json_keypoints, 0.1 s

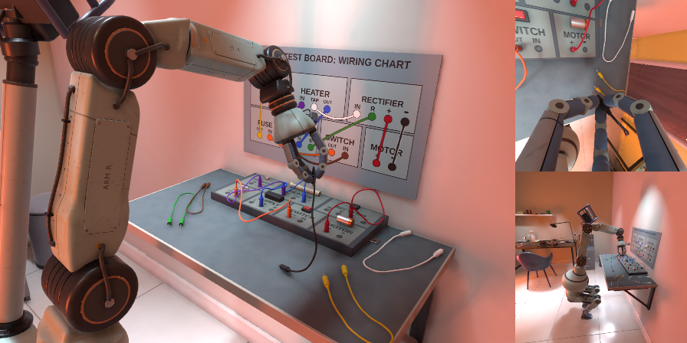R 432 -138 202, 5 -49 -87, -49 -77 41, 9, tips 0 -12 144, 11 6 146, -11 6 146. Base. Camera -222 -545 505, 71 61 -36, 66 -76 1
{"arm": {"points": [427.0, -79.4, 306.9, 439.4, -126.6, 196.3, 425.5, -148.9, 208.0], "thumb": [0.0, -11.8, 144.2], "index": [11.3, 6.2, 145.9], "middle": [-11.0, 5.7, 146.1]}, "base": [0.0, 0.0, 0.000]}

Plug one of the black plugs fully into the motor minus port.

{"arm": {"points": [482.4, -78.1, 267.8, 472.9, -133.7, 161.4, 463.7, -148.2, 171.6], "thumb": [0.0, -8.2, 142.6], "index": [0.4, 2.8, 140.8], "middle": [0.0, 2.2, 140.2]}}
